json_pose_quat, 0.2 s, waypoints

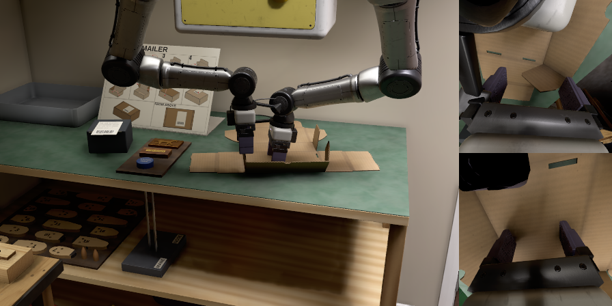R 329 22 857, -4 12 -99, 95 33 0, 79. L 256 96 924, -1 -3 -100, -94 -34 2, 94. Base. Camera -1067 -268 1468, 88 27 -39, 29 -96 -1
{"right": {"position": [0.329, 0.022, 0.857], "rotation": [0.053, -0.579, -0.813, -0.038], "gripper": 0.079}, "left": {"position": [0.256, 0.096, 0.924], "rotation": [0.018, 0.817, -0.576, 0.004], "gripper": 0.094}, "base": [0.000, 0.000, 0.000]}

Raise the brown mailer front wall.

{"right": {"position": [0.326, 0.021, 0.847], "rotation": [0.058, -0.576, -0.814, -0.040], "gripper": 0.080}, "left": {"position": [0.283, 0.107, 0.919], "rotation": [0.007, 0.818, -0.574, 0.010]}}
